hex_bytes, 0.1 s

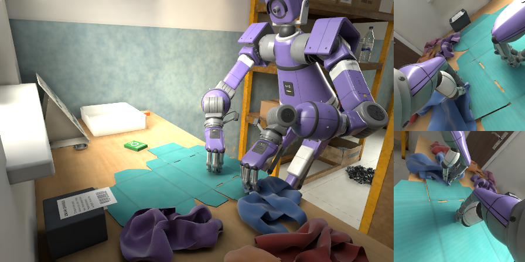R 78 399 763, 0 100 -3, -3 -3 -100, 0, tips 13 47 122, 21 48 124, 4 49 124, -13 51 122. L 164 391 648, 0 100 0, 74 0 68, 0, tips 18 -35 124, 21 -52 126, 6 -49 125, -13 -47 121. Base. Camera 1155, 1 33 94, 100 -2 0

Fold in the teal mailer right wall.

800800800800800800FFF8008008008008008008008008008008008007F77FD7E2800800800FFF800800800800800800800800800800800800800800800
